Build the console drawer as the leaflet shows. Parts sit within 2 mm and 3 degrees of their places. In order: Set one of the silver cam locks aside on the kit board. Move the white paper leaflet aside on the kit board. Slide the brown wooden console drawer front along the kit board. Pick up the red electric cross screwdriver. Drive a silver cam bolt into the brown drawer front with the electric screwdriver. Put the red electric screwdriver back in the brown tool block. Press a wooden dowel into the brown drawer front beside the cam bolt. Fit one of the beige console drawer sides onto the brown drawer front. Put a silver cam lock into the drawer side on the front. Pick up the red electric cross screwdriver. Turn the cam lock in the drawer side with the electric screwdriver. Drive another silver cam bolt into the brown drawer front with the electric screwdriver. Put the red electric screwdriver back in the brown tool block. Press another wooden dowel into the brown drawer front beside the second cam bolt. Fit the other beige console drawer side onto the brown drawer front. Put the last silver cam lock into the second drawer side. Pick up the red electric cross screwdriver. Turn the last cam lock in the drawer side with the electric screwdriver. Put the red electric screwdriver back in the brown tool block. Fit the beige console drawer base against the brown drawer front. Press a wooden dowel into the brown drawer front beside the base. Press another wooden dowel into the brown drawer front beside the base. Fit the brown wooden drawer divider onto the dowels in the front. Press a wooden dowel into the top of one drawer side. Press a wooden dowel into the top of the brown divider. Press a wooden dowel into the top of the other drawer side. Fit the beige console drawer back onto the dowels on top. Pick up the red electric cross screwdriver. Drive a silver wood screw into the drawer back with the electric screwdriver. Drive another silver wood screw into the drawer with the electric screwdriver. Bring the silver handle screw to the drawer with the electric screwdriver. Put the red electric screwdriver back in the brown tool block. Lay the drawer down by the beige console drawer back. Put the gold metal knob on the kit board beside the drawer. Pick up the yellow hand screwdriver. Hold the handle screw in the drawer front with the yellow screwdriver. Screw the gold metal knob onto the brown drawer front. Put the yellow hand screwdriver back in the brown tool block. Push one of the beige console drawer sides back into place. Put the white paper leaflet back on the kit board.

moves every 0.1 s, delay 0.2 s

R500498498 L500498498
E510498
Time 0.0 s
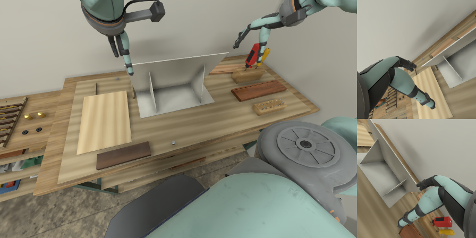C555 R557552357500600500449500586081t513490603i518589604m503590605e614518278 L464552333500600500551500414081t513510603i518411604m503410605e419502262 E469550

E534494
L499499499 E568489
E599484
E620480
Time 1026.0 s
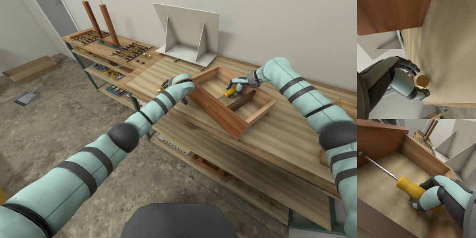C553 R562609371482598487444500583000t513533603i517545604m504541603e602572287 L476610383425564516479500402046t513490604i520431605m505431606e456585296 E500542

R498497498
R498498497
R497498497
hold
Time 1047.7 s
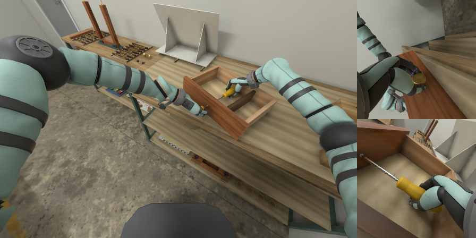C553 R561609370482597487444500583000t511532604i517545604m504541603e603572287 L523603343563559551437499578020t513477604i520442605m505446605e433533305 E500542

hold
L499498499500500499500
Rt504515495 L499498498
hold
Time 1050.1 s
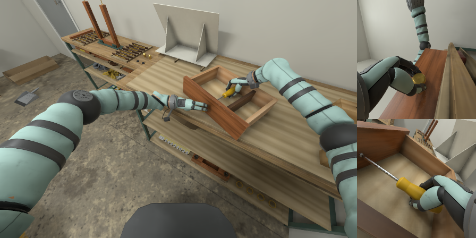C553 R561609370482597487444500583000t512532604i517545604m504541603e603572287 L524604343589543515456573552020t513477604i520442605m505446605e434561306 E500542

hold
hold
L500497498506500504500
L500496498512500509500
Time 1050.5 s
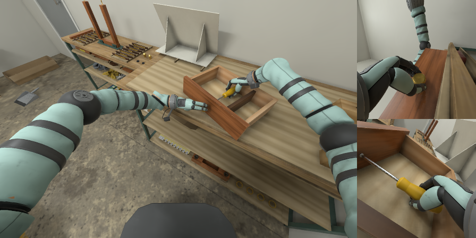C553 R561609370482597487444500583000t512532604i517545604m504541603e603572287 L524604344589543515456573552020t513477604i520442605m505446605e434562306 E500542

L500496498514500510500
L500497498515500510500e502479502
L500497498515500511500
L500497498515500511500
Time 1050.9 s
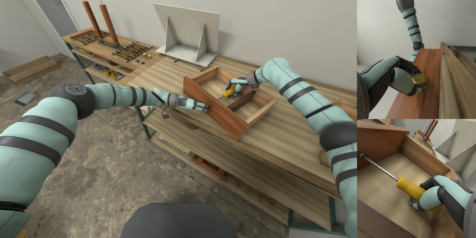C553 R561609370482597487444500583000t512532604i517545604m504541603e603572287 L524603344584549522449560562020t514477604i520442605m505446605e433556306 E500542

L500497498514500510500
L500497498514500510500
L501497498515500511500
L501497498515500511500
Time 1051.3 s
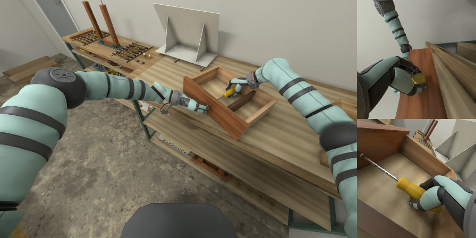C553 R561609370482597487444500583000t512532604i517545604m504541603e603572287 L524603344576555533442537572020t514477604i520442605m505446605e432546307 E500542

L500497498514500510500
L500498498514500510500
L501498498515500511500
L501497498515500511500
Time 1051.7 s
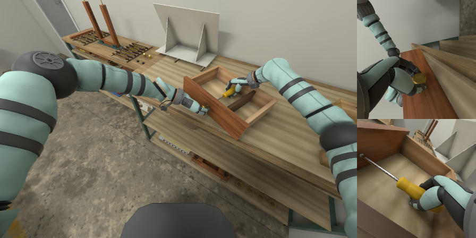C553 R561609370482597487444500583000t512532604i517545604m504541603e603572287 L524603344566558547437508578020t514477604i520442605m505446605e433536306 E500542

L500497498514500510500
L501498498514500510500
L501499498515500511500
L500498498515500511500
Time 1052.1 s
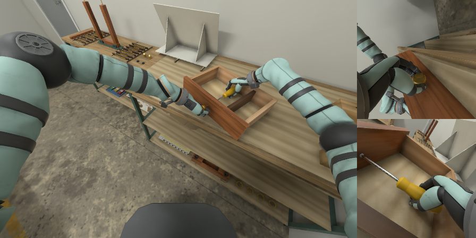C553 R561609370482597487444500583000t512532604i517545604m504541603e603572287 L524603344558556559438484577020t514477604i520442605m505446605e435530305 E500542

L501498498514500510500
L501499498513500509500
L500498498509500506500t501481494
L500498499
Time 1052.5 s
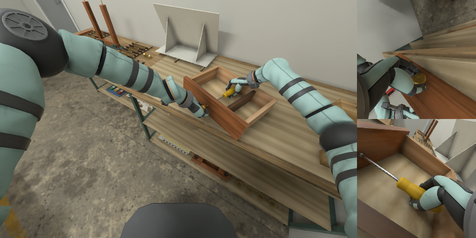C553 R561609370482597487444500583000t512532604i517545604m504541603e603572287 L524603344550551570443458571020t514477604i520442605m505446605e440523303 E500542

hold
hold
hold
L500499499
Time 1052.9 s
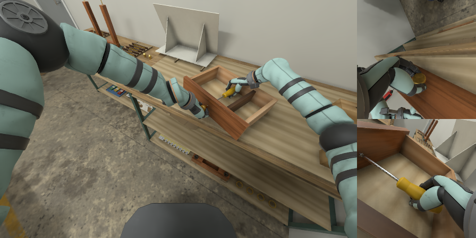C553 R561609370482597487444500583000t512532604i517545604m504541603e602572287 L524602344547548574445450567020t514477604i520442605m505446605e442521302 E500542

Le506498500
hold
Re498500502 Le510496498
hold
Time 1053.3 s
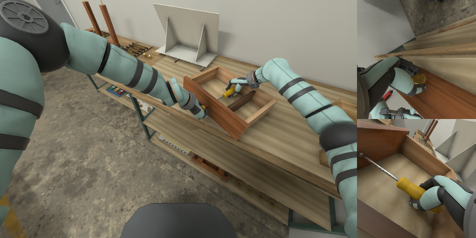C553 R561609370482597487444500583000t512532604i517545604m504541603e602572287 L524603344547548574445450567020t513477604i520442605m505446605e443520302 E500542

Re498501501 L500498499501500501500e511495497
L500499498506500505500e507500500
L500499498511500508500e498506503
L500499498514500509500e495512505
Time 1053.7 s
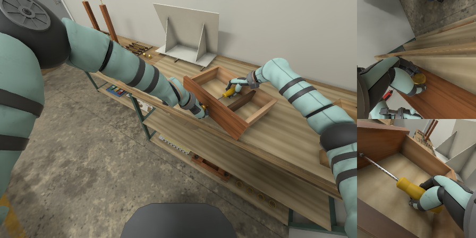C553 R561609370482597487444500583000t512532604i517545604m504541603e603572287 L524603344546548575446448566020t513477604i520442605m505446605e446518301 E500542

L500500498514500510500
L500499498514499509500
L500499497514500510500
L501499498514500510500
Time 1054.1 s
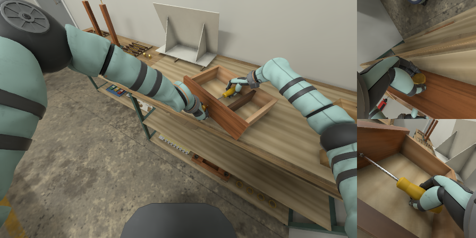C553 R561608370482597487444501583000t512532604i517545604m504541603e603572287 L524602344540538583455429554020t513477604i520442605m505446605e444522302 E500542

L500499498514500509500
L500499498514500509500
L500500499514500510500
Rt505515494 L500499499514500510500
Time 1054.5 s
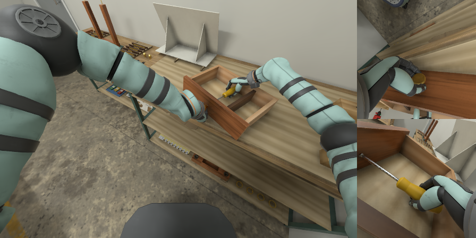C553 R561608370482597487444500583000t512532604i517545604m504541603e603572287 L525602343536525590467413537020t513477604i520442605m505446605e449523302 E500542

L500499499512500509500
L500499499507500505500
L500498499
hold
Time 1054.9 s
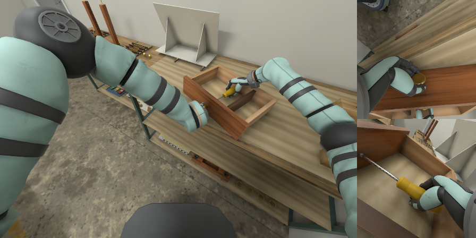C553 R561608370482597487444500583000t512533603i517545604m504541603e603572287 L525602343533513593479405521020t513477604i520442605m505446605e455523301 E500542

hold
L499498499
L498498498
hold
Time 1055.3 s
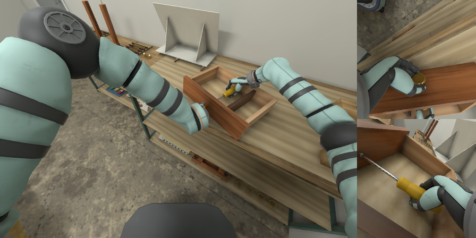C553 R561608370482597487444501583000t512533603i517545604m504541603e603572287 L525602343533512594480404520020t513477604i520442605m505446605e456523301 E500542

L497499498
L497498497
L497498497
L496499497
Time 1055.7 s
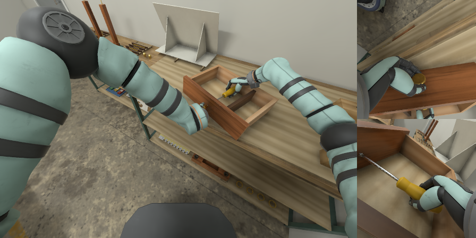C553 R561609370482597487444500583000t513533603i517545604m504541603e602572287 L524602343533512594480404519020t512477604i520442605m505446605e455523301 E500542

Rt503514495
hold
hold
L498498497
L499498498t502485496i499512496m500504498
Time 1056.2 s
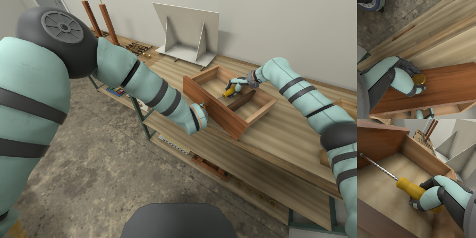C553 R561609370482597487444500583000t512533603i517545604m504541603e602572287 L524602343533512594480404519020t512477604i520442605m505446605e454523301 E500542

L499499499t501495499i500504499m500501499
Lt500501500i500499500m500499500
L499498498t500501500i499498500m500498500
Lt500502500i499498500m500498500
Lt500502500i500498500m500497500
Lt500506500i500495500m500492500
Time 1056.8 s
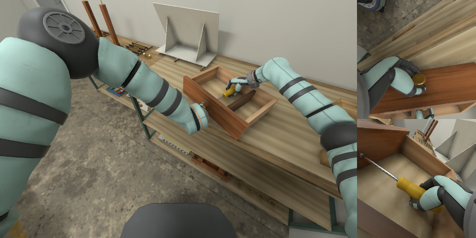C553 R561608370482597487444500583000t512533603i517545604m504541603e602572287 L524602343533512594480404520024t512479604i520440605m505445605e455523301 E500542

Lt500507500i500493500m500489500
Lt501506500i500495500m500492500
Li500499500m500497500
L499498499499500499500t501502500i501500500m500499500
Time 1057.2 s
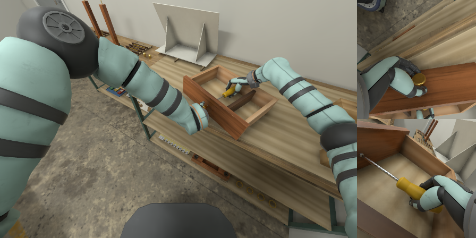C553 R561608370482597487444500583000t512533603i517545604m504541603e602572287 L524602343533512594480404520035t512484604i520435605m505438605e455523301 E500542

L498498499494500495500i500501500
L498498499489500492500t500501500i500499500
L498498499487501490500i499500500
L498498500486502489500
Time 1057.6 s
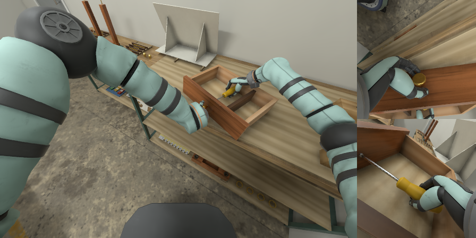C553 R561608370482597487444500583000t512533603i517545604m504541603e602572287 L524602343534515593477406523041t513487604i520434605m505434605e453523301 E500542

L498498500486503488500
L498497499487503488500
L497498499488503488500i501500500
L497498499488503488500
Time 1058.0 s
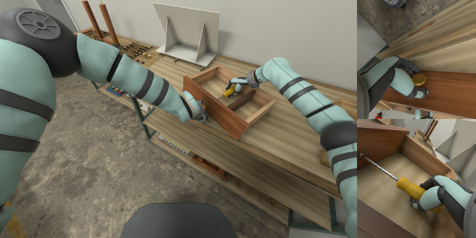C553 R561608370482597487444500583000t512533603i517545604m504541603e602572287 L524602343539528588463417543041t513488604i519434605m505434605e445524303 E500542

L497498499488504488500
L498498500488504488500
L498499499489503487500
L497498499489503486500
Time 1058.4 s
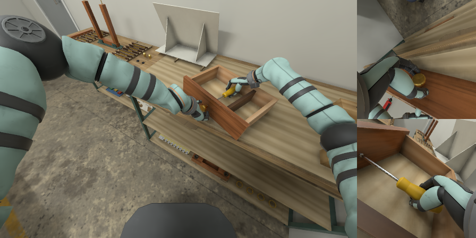C553 R561608370482597487444500583000t512533603i517545604m504541603e603572287 L524602343549536579452435559041t513488604i520434605m505434605e437526304 E500542

L497498499490503486500
L497499499490503487500
L498499499490503486500
L498499498491503486500
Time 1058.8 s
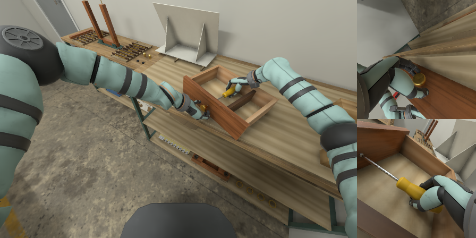C553 R561608370482597487444500583000t512533603i517545604m504541603e603572287 L524602343561537570443459571041t513488604i520434605m505434605e431531305 E500542

L498500498491503485500
L498500499491502485500
L498499499492501485500e496523502
L497500499493501485500
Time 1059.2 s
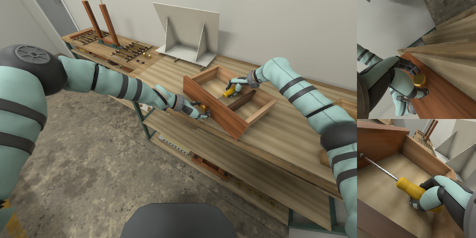C553 R561608370482597487444500583000t512533603i517545604m504541603e603572287 L524603343571534562441480578041t513488604i520434605m505434605e428537305 E500542

L498500498493501484500
L498499498493501484500
L498499498493500485500
L498500498493499485500
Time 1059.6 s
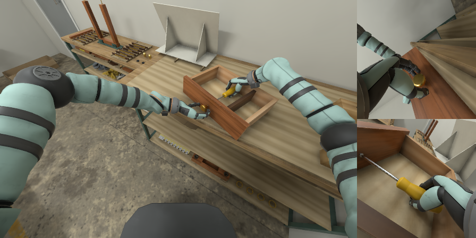C553 R561608370482597487444500583000t512533603i517545604m504541603e603572287 L524603343578524558440504580041t513488604i520434605m505434605e425548306 E500542

L498500498494499485500
L499500498494499485500
L499500498495498485500e504525496
L498499498496497487500
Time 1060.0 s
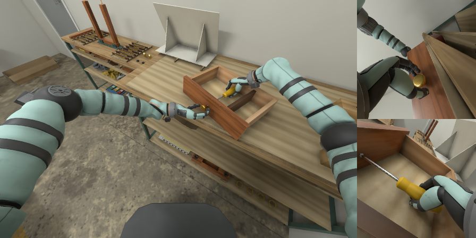C553 R561608370482597487444500583000t512533603i517545604m504541603e603572287 L523603343582512556443525578041t513488604i520434605m505434605e424559305 E500542

L498499498498498492500
hold
L499498498
hold
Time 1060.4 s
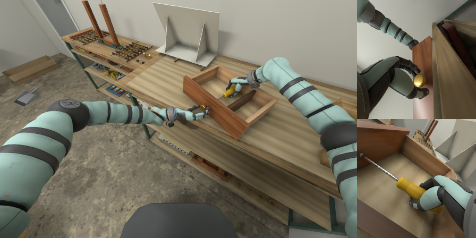C553 R561608370482597487444500583000t512533603i517545604m504541603e603572287 L523603343581500558447541574041t513488604i520434605m505434605e424568303 E500542

L499498499
hold
L499498498490500493500t500498500i500501500m500501500
L499498498473500481500t500492500i499504500m500504500
L499498499462500472500t500497500i499501500m500501500
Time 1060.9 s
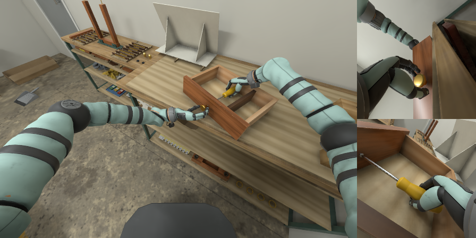C553 R561608370482597487444500583000t512533603i517545604m504541603e603572287 L523603343581500558447543573041t513488604i520434605m505434605e424570303 E500542

L499498498458500469500t501491499i499505499m500504499e513534488
L499498498457500469500t500503500i500499500m500499500
L499498498458499469500
L499499498458499469500e509526487
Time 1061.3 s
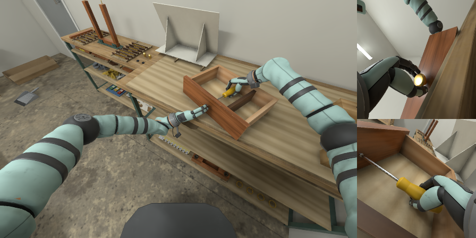C553 R561609370482597487444500583000t512533603i517545604m504541603e603572287 L524603343582501557476591533031t513481604i519437605m505437605e428583298 E500542

L499499499458499469500
L499498499458499469500e506517490
L499498498457499469500
L499498498458500469500
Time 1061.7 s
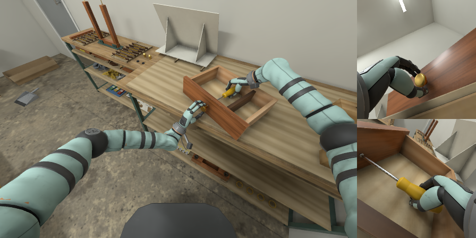C553 R561609370482597487444500583000t512533603i517545604m504541603e602572287 L523603343581500558521593471038t513486604i520435605m505435605e430593293 E500542

L499498498458500469500e503507495
L499498498458499470500
L499498499458499470500
L499499498468500477500e500500500
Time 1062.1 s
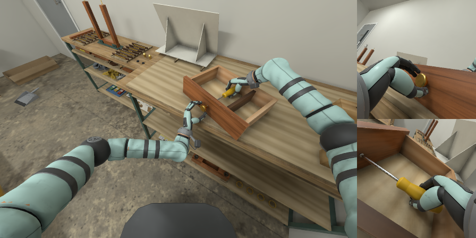C553 R561609370482597487444500583000t512533603i517545604m504541603e602572287 L523603343582500558551547428038t513486604i520435605m505435605e431596290 E500542

L499498498485500489500
hold
hold
Lt500495500i500505500m500505500
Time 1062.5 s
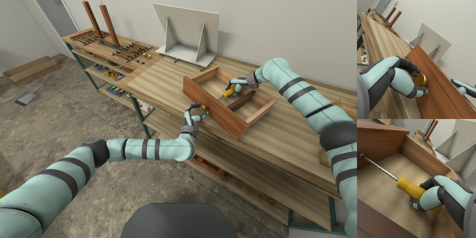C553 R561609370482597487444500583000t512533603i517545604m504541603e602572287 L523603343581500559558493419038t513486604i520435605m505435605e430597290 E500542

Li500510500m500510500
Li500505500m500505500
Lt500496500i500505500m500505500
Li500502500m500501500
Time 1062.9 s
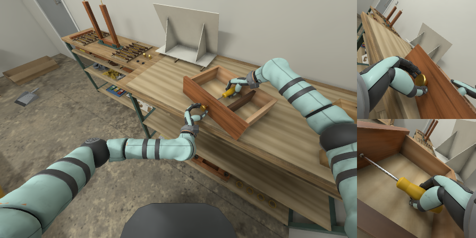C553 R561609370482597487444500583000t512533603i517545604m504541603e602572287 L523603343581500559558493419029t513482604i520441605m505441605e430597290 E500542

Lt501490498i500505499m500504499
Lt501483495i499508497m500507497
Lt501482495i499509497
Lt501481495i499511497m500509497
hold
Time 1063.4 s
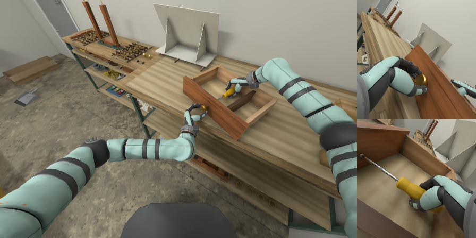C553 R561609370482597487444500583000t512533603i517545604m504541603e602572287 L523603343581500559558493419025t513480604i520442605m505443605e431597290 E500542

Rt502514496 Lt502482495
hold
hold
L499498499519500513500
